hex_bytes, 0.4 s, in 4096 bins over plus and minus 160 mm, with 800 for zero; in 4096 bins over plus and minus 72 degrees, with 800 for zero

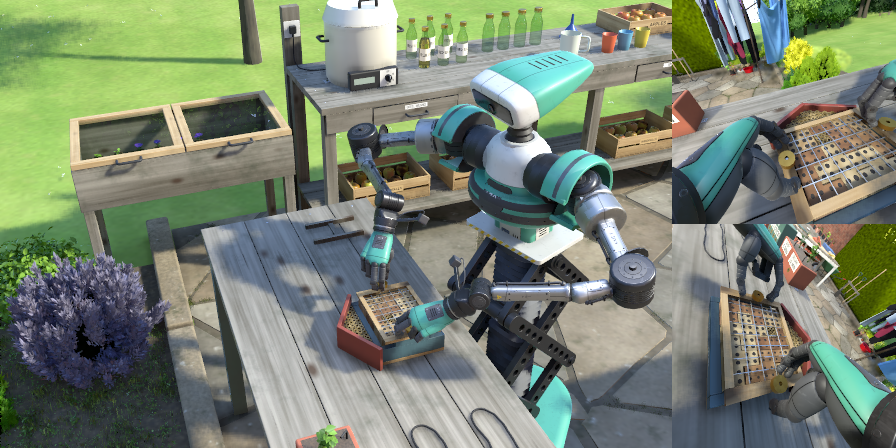R 84 1161 1603, 0 100 1, -37 1 -93, 38, tips 14 17 125, 24 71 125, 6 71 125, -10 40 66, -22 39 59. L 150 1165 1411, -23 86 45, 95 9 31, 52, tips 15 -13 125, 24 -80 126, 7 -80 125, -10 -40 66, -21 -39 59. Base. Camera 1263, -2 52 86, 100 4 0

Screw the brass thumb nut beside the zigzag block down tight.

8068017FB8047FB3D6A698018147FD8008008008008008008008008008008008008008008008008008006EC80C80B7FF800800800800800800800800800800800800800800800
